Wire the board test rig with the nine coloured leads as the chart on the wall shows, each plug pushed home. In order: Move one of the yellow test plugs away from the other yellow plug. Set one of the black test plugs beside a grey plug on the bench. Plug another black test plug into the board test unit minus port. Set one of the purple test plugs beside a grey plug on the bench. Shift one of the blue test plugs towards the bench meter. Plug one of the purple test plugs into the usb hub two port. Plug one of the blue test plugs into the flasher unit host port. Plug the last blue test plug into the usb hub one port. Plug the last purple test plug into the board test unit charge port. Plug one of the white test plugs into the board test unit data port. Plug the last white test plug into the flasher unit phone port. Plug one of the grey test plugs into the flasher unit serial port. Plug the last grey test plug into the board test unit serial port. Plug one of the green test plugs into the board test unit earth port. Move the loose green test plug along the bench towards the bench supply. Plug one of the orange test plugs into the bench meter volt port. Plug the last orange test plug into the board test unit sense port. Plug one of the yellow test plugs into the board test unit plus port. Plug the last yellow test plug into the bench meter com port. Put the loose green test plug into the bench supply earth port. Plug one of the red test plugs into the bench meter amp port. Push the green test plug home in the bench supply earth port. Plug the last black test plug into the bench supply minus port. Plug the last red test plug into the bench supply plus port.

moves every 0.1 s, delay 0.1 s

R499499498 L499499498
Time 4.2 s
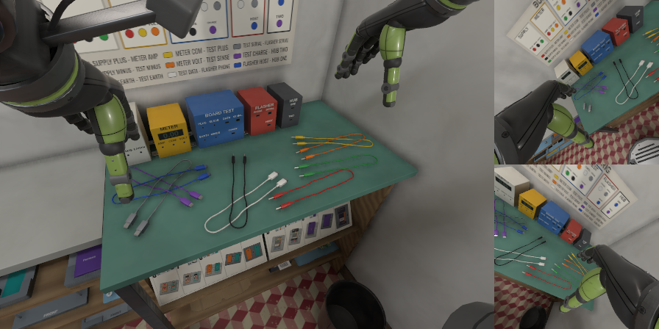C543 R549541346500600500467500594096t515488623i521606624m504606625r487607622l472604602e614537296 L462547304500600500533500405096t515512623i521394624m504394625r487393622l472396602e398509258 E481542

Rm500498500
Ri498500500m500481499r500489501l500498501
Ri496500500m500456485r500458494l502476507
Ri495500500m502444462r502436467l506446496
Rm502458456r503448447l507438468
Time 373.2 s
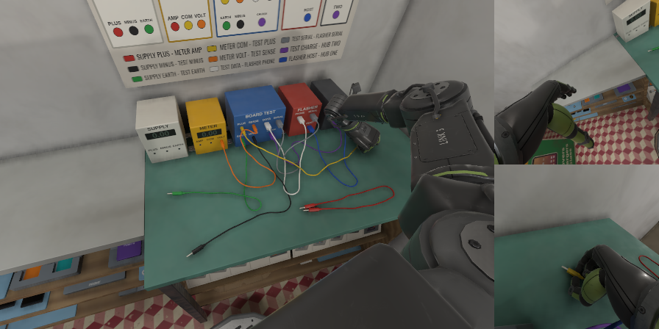C550 R601645399522590538586500450001t518534607i519557608m507543574r491540566l479539559e582562331 L391578257500600500550500413096t515512623i521394624m504394625r487393622l472396602e383553166 E471549

Rt501510494i502490493m500500497r500500498l500500498
Rt502518489i504484488r500500497
Rt502514492i503487491m500500497l501500497
Rt501512495i502488494m500500497r500500497
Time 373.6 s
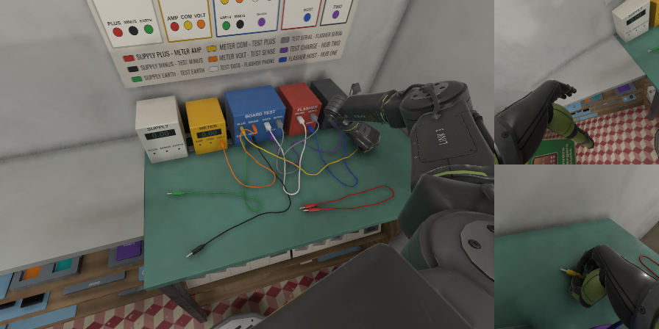C550 R601645399522590538586500450000t518535605i519556607m507543572r491540564l479539558e582562331 L391578257500600500550500413096t515512623i521394624m504394625r487393622l472396602e383553166 E471549

R499497496t501511495i502489494m500500497r500500497l501501498
R497493494t501508497i502491496m500500497l501501498
R497482493m500500497r499500497l500500498
R497471494t502509496m500500497l500500498
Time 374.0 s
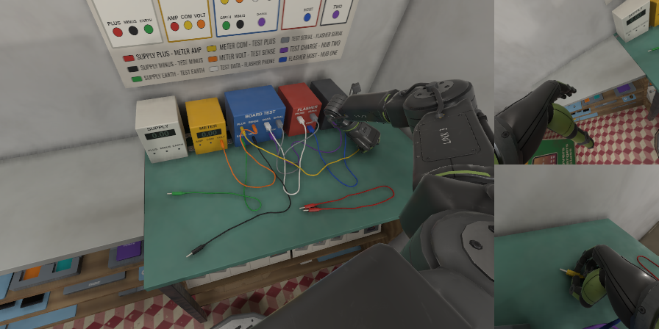C550 R600644398522590538586500450000t517535606i521555608m507543568r491540561l479540555e583561331 L391578257500600500550500413096t515512623i521394624m504394625r487393622l472396602e383553165 E471550

R498472496m500500497r500500497l500500498
R499479498t502511494i501489493m500500497l500501498
R500489499i500490494r500501498l500501498
Rt502509496i501491495m500501498
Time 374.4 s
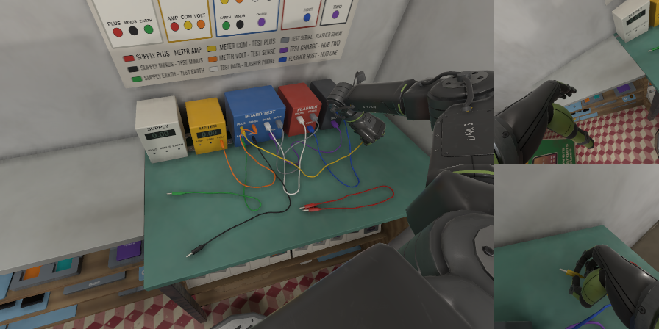C550 R599633397522590538586500450000t517535606i520555608m507543565r490540558l479540553e589555328 L391578257500600500550500413096t515512623i521394624m504394625r487393622l472396602e383553166 E471550

Ri502492495l500501499
Rm500502499r500501499
R499496498
R497484492500498499500
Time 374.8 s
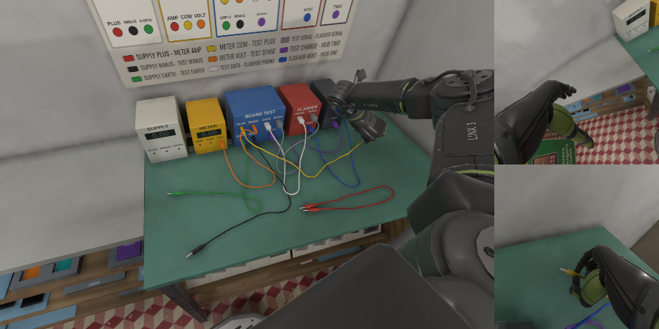C550 R599632397522590538586500450000t518535606i519555608m507545563r490541557l478541551e589555328 L391578257500600500550500413096t515512623i521394624m504394625r487393622l472396602e383553165 E471549

R493471485499495499500i501491494r499502499
R481464477498491498500t502510495i501490494
R467464473498487497500t502512493i502488492
R454471473498486496500t502514492i502487491
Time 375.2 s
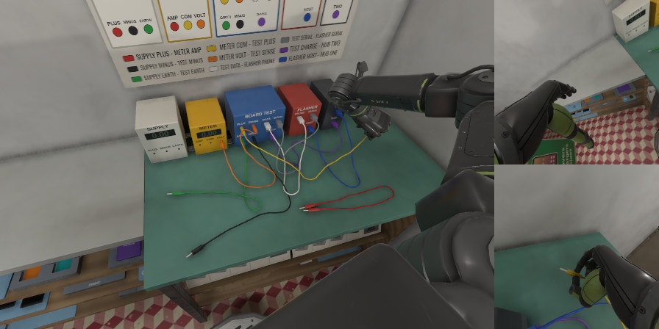C550 R595622391521590538590497457000t518535606i519555608m507546563r490543556l478542551e596551323 L391578257500600500550500413096t515512623i521394624m504394625r487393622l472396602e383553165 E471549

R446480475497486496500t503516491i504485490e494492505
R443486476497486496500t503518489i504483488e485491512
R442487476498485495500t503520488i504482486
R442489476498486495500
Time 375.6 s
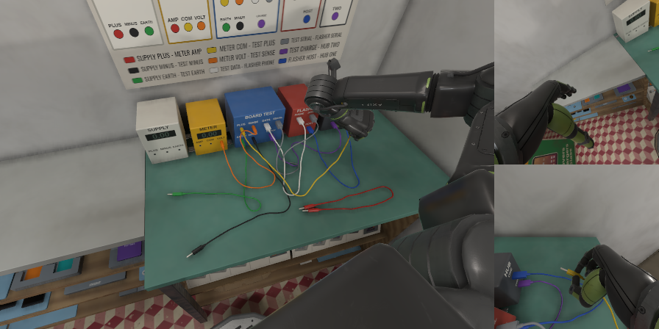C550 R573613380518590539597491477000t518536606i519555608m507546563r490543556l478542551e596548323 L391579257500600500550500413096t515512623i521394624m504394625r487393622l472396602e383553165 E471549

R442490477498487495500t503521488i504480486
R441494479498488495500
R439498481499488496500e448490524
R439502482499489496500e440489522
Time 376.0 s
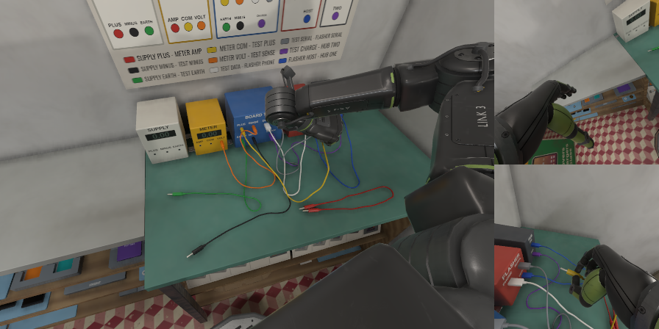C550 R547609370517590541598483497000t518536606i519555609m507546563r490543556l478542551e582546332 L391579257500600500550500413096t515512623i521394624m504394625r487393622l472396602e383553165 E471550

R439504484499491497500t503519488i504481486e435487517
R439506484500491497500t503518488i504482486e429483511
R440505485500491496500t503519488e425481503
R441506486500491496500t504521486i505480484e429490497
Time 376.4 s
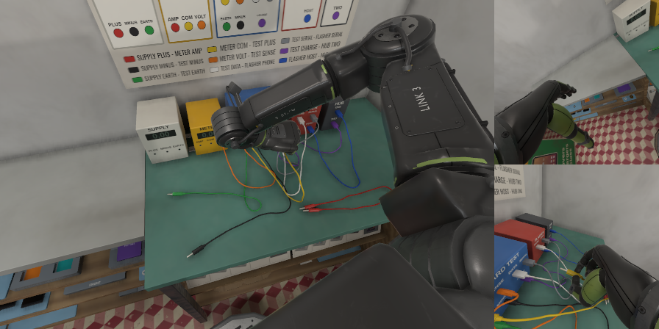C550 R520611362516589543596477513000t518536607i519555609m507546563r490543556l478542551e553540339 L391579257500600500550500413096t515512623i521394624m504394625r487393622l472396602e383553165 E471550

R441509489500491497500t503519488i504481486e435501492
R443515497500492498500t503516491i504484489e440511489
R447522507500494498500t502512494i503488492m500500499r500501499l500501499
R455528517500495498500
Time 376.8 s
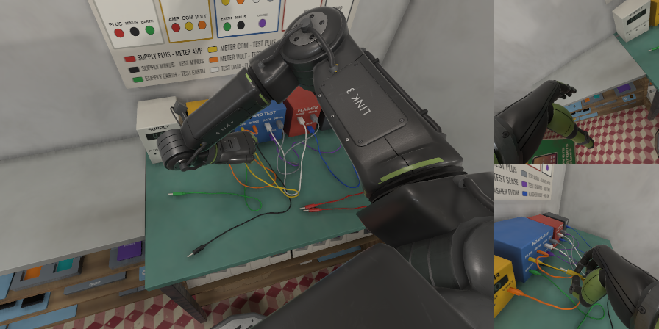C550 R494616358515588546593471524000t518536607i519555609m507546563r490543556l478542551e524539336 L391579257500600500550500413096t515512623i521394624m504394625r487393622l472396602e384553165 E471550

R464532524501496499500t502514492i503486490
R477530524t503516491i504484489m500500501l500499500
R489526520t503518489i504482487r500500501
R497519514500499501500t504520487i505481485e497523497
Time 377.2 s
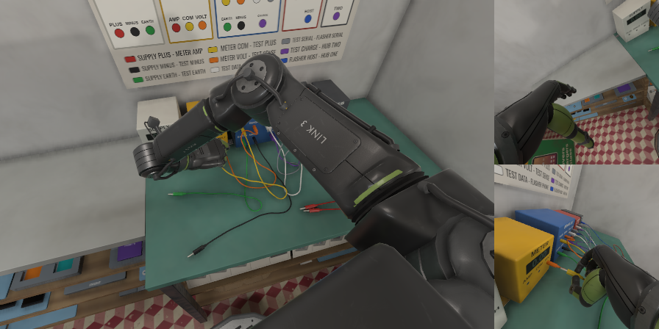C550 R477629367515587547591468528000t518536607i519555609m507546562r490544555l478543550e508553330 L391579257500600500550500413096t515512623i521394624m504394625r487393622l472396602e384553165 E471549

R500512508i505480484e503520500
R502506504t503519488i504481486e502511500
R502501502t502515492i503485490m500500499r500500499l501501500
Rt502510495i502489493
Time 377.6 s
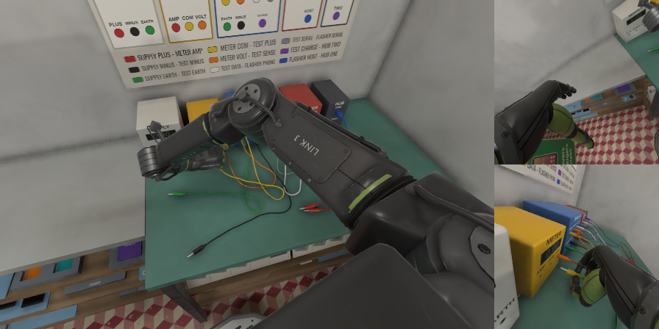C550 R475635371515587547591469529000t518536607i519555608m507546563r490544556l477542550e507560330 L391579257500600500550500413096t515512623i521394624m504394625r487393622l472396602e384553165 E471550

Rt502509495i502490493
Ri501489493
hold
R503499500
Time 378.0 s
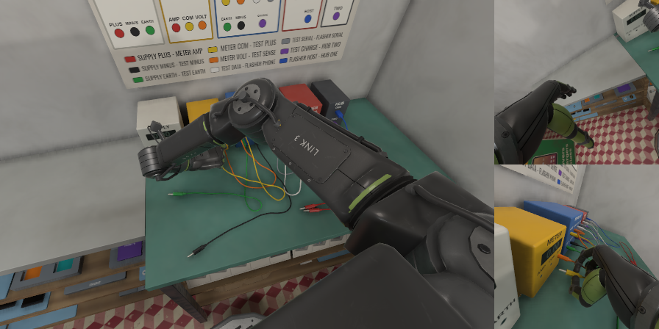C550 R475635371514587547591469529000t518535607i522555609m507545562r490544555l478542550e507560330 L391579257500600500550500413096t515512623i521394624m504394625r487393622l472396602e384553165 E471550

R503500500
hold
hold
hold
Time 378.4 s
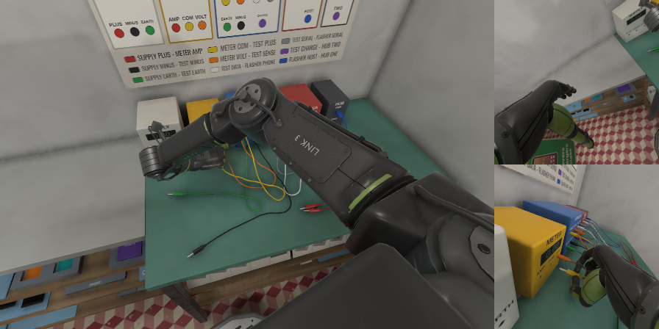C550 R475636371514587547591469529000t518535607i520555609m507545562r490544555l478542550e507560330 L391579257500600500550500413096t515512623i521394624m504394625r487393622l472396602e384553165 E471549

R501499501498503499500
R501499503495506499500
R500500503494507499500
R500500503495506500500
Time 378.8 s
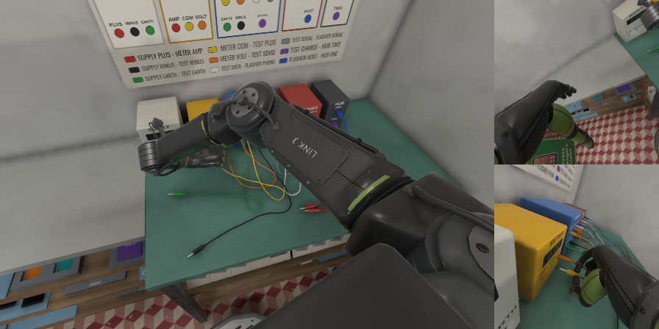C550 R476636372518589542592469525000t518535607i520555609m507545562r490544555l478542550e506562329 L391579257500600500550500413096t515512623i521394624m504394625r487393622l472396602e384553165 E471550

R500500504497504500500
R500499505
R501498503
hold
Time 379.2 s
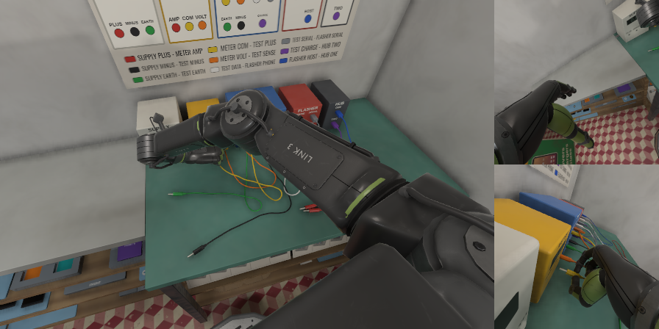C550 R475636374521590537593470522000t518535607i520555609m507545562r490544555l478542550e504564327 L391579257500600500550500413096t515512623i521394624m504394625r487393622l472396602e384553165 E471549

hold
R501499500
Rt503510495m500500501l500499501
hold
R501500500
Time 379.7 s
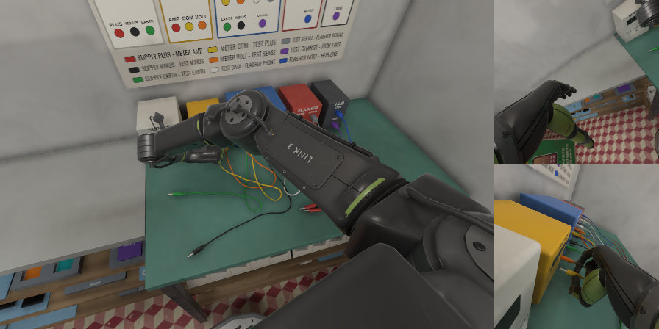C550 R475636374520590538593470522000t519535607i520555609m507545562r490544555l478542551e504564327 L391579257500600500550500413096t515512623i521394624m504394625r487393622l472396602e384553165 E471549

R501500502
R500499505499500500500
R499498507
R499498506e496509497
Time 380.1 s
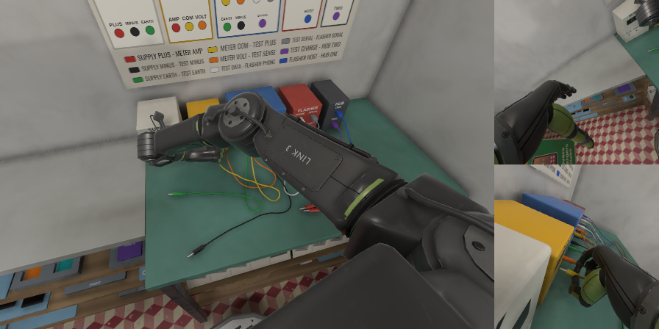C550 R474636376521591537593470522000t519535607i520555609m507546563r490544555l478541551e503565326 L391579257500600500550500413096t515512623i521394624m504394625r487393622l472396602e384553165 E471550

R500498503
R501498502
R500497502
Rt503513494i501488491
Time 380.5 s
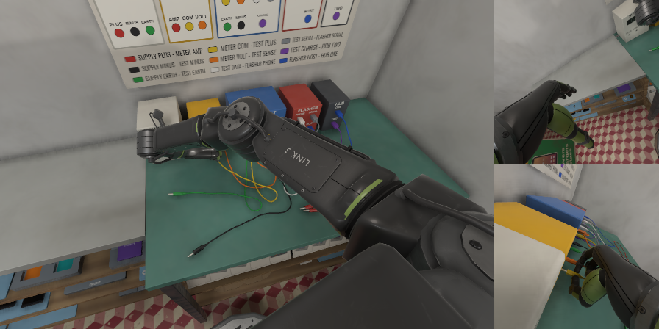C550 R474635377521591537593470522000t519535607i520555609m507546563r490544555l478541551e502566326 L391579257500600500550500413096t515512623i521394624m504394625r487393622l472396602e384553166 E471549

Rt504515492i502486489
Rt504517490i502484488
Rt505519489i504483488
Rt504521487i504482486
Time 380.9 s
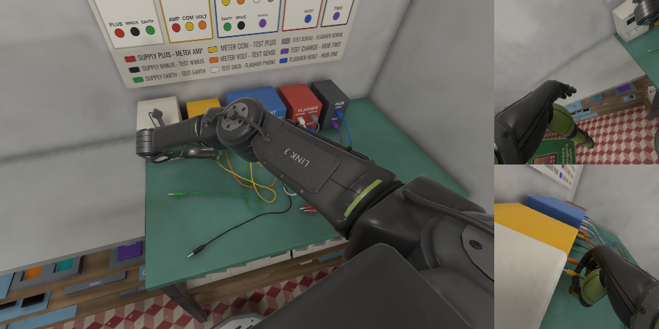C550 R473635377521591537593470523000t519535607i519554608m507546563r490544555l478541551e502566325 L391579257500600500550500413096t515512623i521394624m504394625r487393622l472396602e384553166 E471549

R503498501i504481486
R504498501500500500500
R504497501499498500500i504481485e504501503
R503497503e503503502
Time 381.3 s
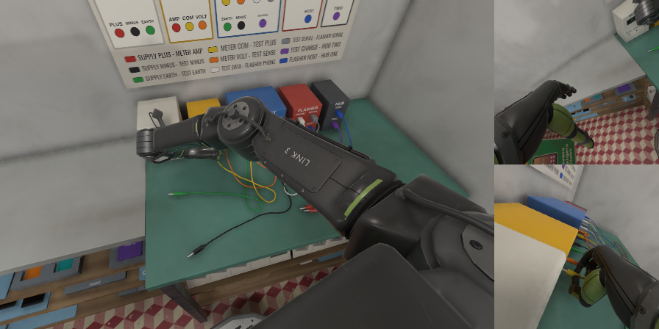C550 R474635377520591537592470524000t519535607i519554608m507546563r490544555l478541551e503566326 L392579257500600500550500413096t515512623i521394624m504394625r487393622l472396602e384553166 E471550

R502498505e499505499
R501499506e496507497
R501498507e496508497
R501498506
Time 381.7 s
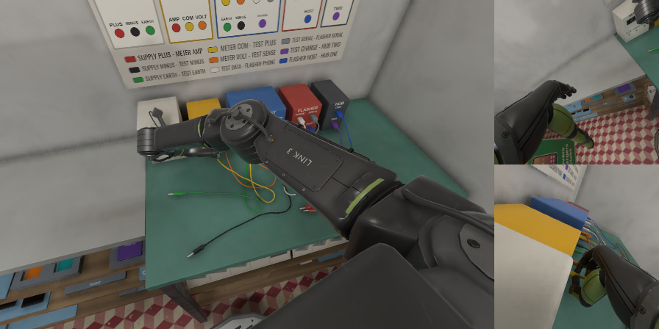C550 R473635379520591536592470525000t518536606i519554608m507546563r490544555l478541551e503568326 L391579257500600500550500413096t515512623i521394624m504394625r487393622l472396602e384553166 E471550

R501498507
R500498509
R500498510
R500498511e494508494
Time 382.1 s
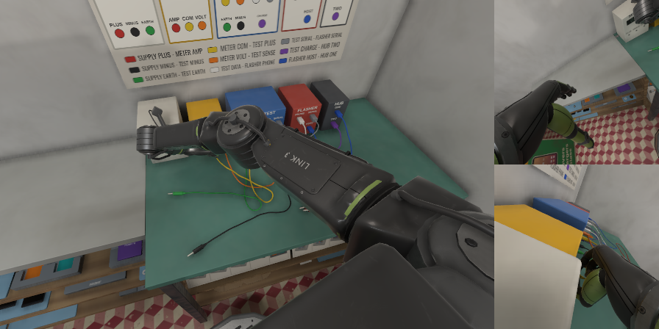C550 R472635381520591536592470525000t517536606i519554608m507546563r490544555l478541551e502570325 L391579258500600500550500413096t515512623i521394624m504394625r487393622l472396602e383553167 E471550

R501499509
Rt504521487
hold
R503499505
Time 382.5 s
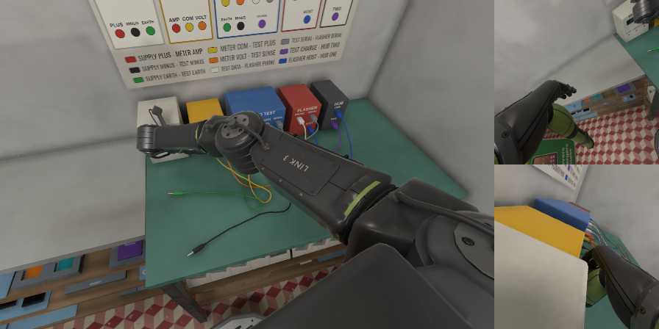C550 R472635382520591536592470525000t516536606i519555608m507546563r490544555l478541551e501572325 L391579258500600500550500413096t515512623i521394624m504394625r487393622l472396602e383553167 E471550

R504498502
R504498501
R504498500
R503498502e499505498
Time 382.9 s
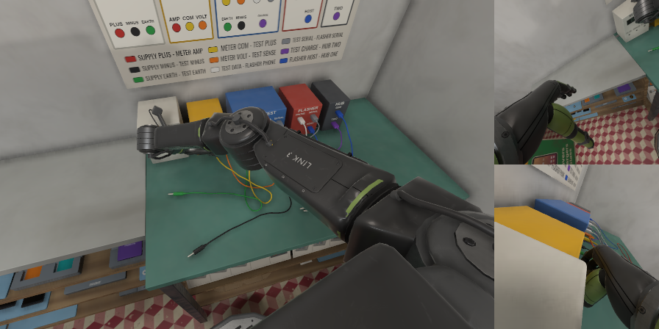C550 R473635381520591536592470525000t516536606i519554608m507546563r490544555l478541551e503571325 L391579258500600500550500413096t515512623i521394624m504394625r487393622l472396602e384553166 E471549

R503498503e497507497
Re498504498
hold
hold
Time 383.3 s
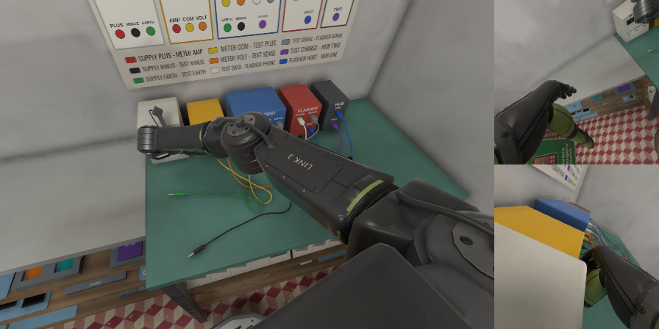C550 R473635381520591536592470525000t516536606i519554608m507546563r490544555l478541551e503573325 L391579258500600500550500413096t515512623i521394624m504394625r487393622l472396602e384553166 E471549

Rt503516490i503485489
R503498503t501506497i501494497
Rt500499500i500501500
Rt500497500i500503500
Rt501495500i500506500
Rt502493501i499510499m500499505r500498504l501499504
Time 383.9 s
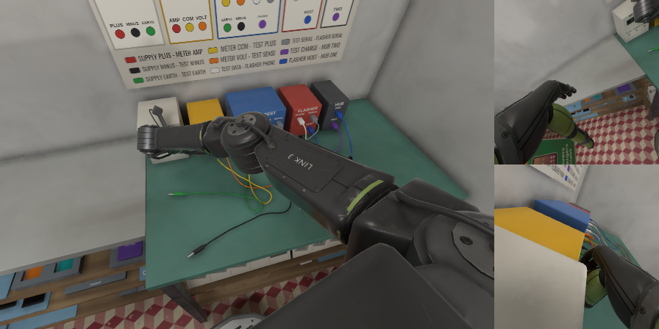C550 R473635381520591536592470525002t515534606i519556608m507546563r490544555l478541551e503573325 L391579258500600500550500413096t515512623i521394624m504394625r487393622l472396602e384553166 E471550

Rt502493502i499507500m500498507r500496505l501499503
Rt501496500m500498507r500499505l501498506
R501499499t500502499i499500500m499500506r500499503l500500503
R501500498504498501500t500504499m499500505l500500503
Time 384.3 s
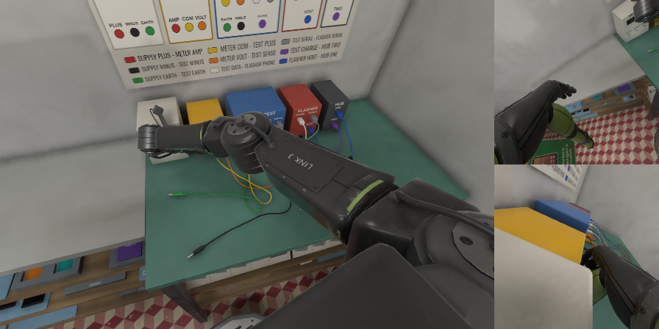C550 R473635381520591536592470525013t517526608i518564608m507544569r490541560l478540555e503573324 L391579257500600500550500413096t515512623i521394624m504394625r487393622l472396602e384553165 E471549

R501501497508496502500r500500502l500500502
R502501498510495503500m500500502r500500502
R502501498510495503500t500501500r500500502
R502500498r500500502l501500501
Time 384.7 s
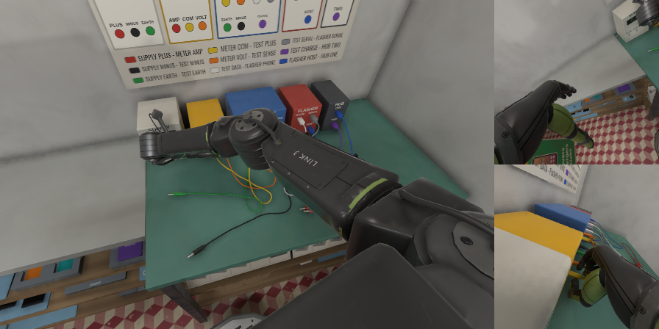C550 R473636381516587546592470526009t517530607i518564608m506543574r490541563l478540558e507573327 L391579257500600500550500413096t515512623i521394624m504394625r487393622l472396602e384553165 E471550

R501499499502499500500r500500502
R501499499r500500502
Rl500499501
hold
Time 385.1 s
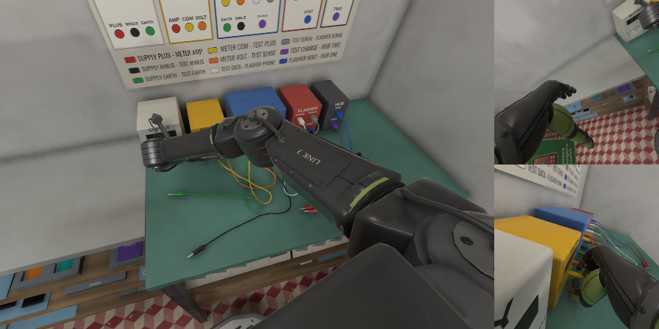C550 R472636381513585551591469527008t517531607i518564608m506543574r490541565l479540559e509573328 L391579257500600500550500413096t515512623i521394624m504394625r487393622l472396602e384553165 E471549

Rt500499500i500501500
hold
R501498499
R500493497
R500486492
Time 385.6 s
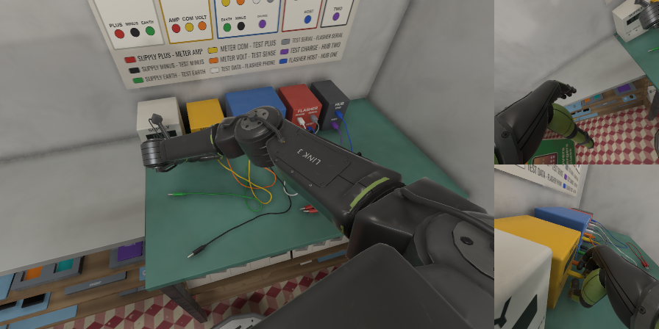C550 R473636381513585551591469527009t517530607i518565608m506544574r490541566l478539560e509573328 L391579257500600500550500413096t515512623i521394624m504394625r487393622l472396602e384553165 E471549

R503475485i500499500
R506468479499498501500e515471514
R505472476496492505500e522468516
R501482474493485509500e528470515
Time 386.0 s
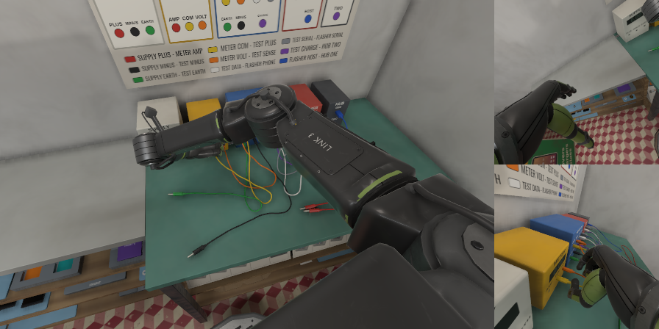C550 R473624374510586551591471531009t517530607i518565608m506544574r490541566l478539560e513564332 L391579257500600500550500413096t515512623i521394624m504394625r487393622l472396602e384553165 E471550

R496493478489481511500e528475512
R493502481487479510500e526484509
R491504482487478508500
R490505483489477507500
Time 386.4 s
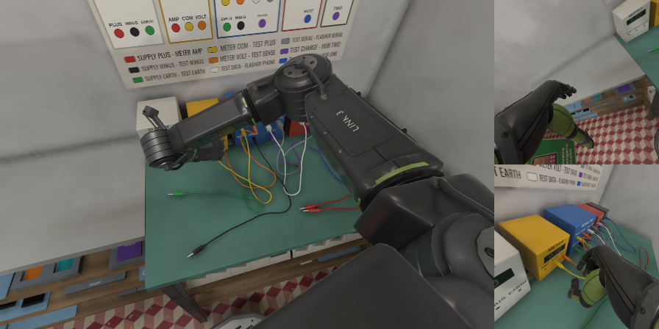C550 R470623364484592535580491559009t517530607i518564608m506544574r490541566l478539560e526554338 L391579257500600500550500413096t515512623i521394624m504394625r487393622l472396602e384553165 E471550

R490505483491476506500
R490505482493475504500
R489506481497474502500
R488507481501474503500
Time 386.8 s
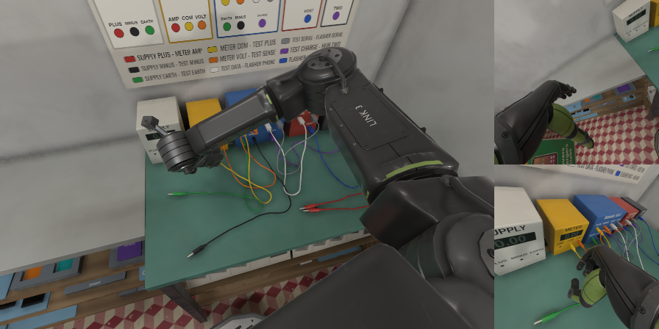C550 R464626355469594514553505585009t517530607i518564608m506544574r490541566l478539560e535552340 L391579257500600500550500413096t515512623i521394624m504394625r487393622l472396602e384553165 E471549

R488507481503474504500
R489507481505475504500
R490509481504475505500
R490512483503477505500e511514500
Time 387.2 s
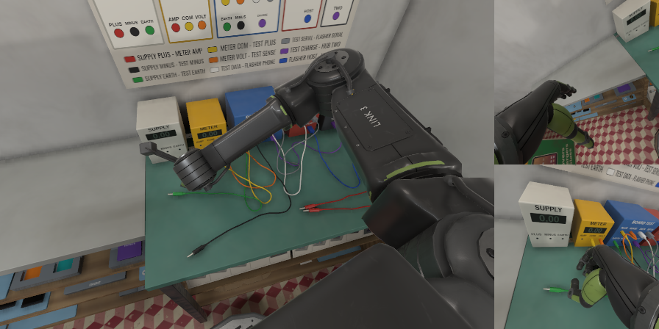C550 R458629346460592505516501599009t517530607i518564608m506544574r490541566l478539560e539553340 L391579257500600500550500413096t515512623i521394624m504394625r487393622l472396602e384553165 E471549

R495514490502486503500
R499513496500495502500
R501508499500499501500
hold
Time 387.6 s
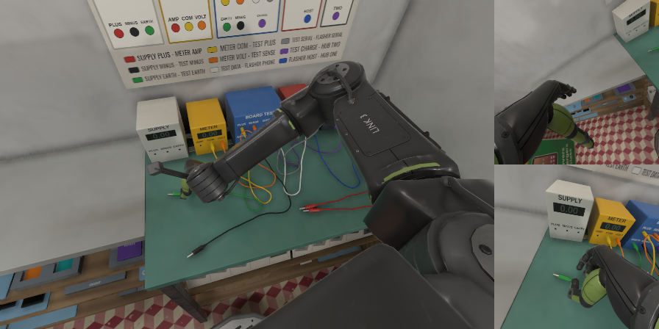C550 R455635342456590499497500600009t517530607i518564608m506544574r490541566l478539560e542558340 L391579257500600500550500413096t515512623i521394624m504394625r487393622l472396602e384553165 E471549

hold
hold
R496506500500499500500
R491513500
R491515499500498500500
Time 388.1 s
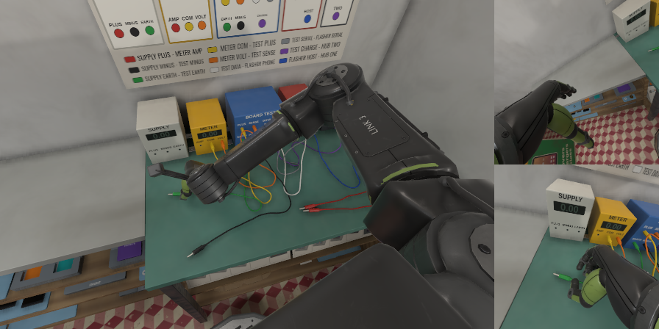C550 R454637342456590499497500600009t517530607i518564608m506544574r490541566l478539560e541559340 L391579257500600500550500413096t515512623i521394624m504394625r487393622l472396602e384553165 E471549

R493514500
R496511500
R499508499
R500506499
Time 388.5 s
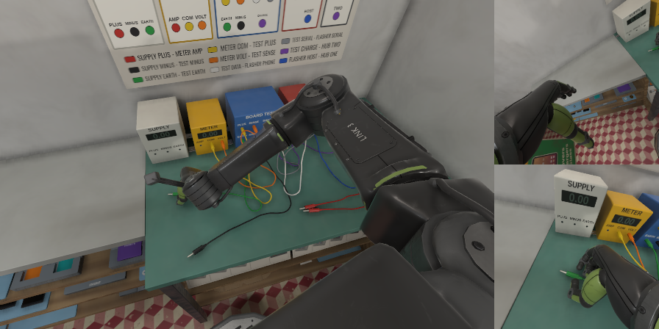C550 R451643342456590498495500600009t517530607i518564608m506544574r490541566l478539560e537564339 L391579257500600500550500413096t515512623i521394624m504394625r487393622l472396602e384553165 E471549

R500505500
hold
hold
Rt500505500i500495500
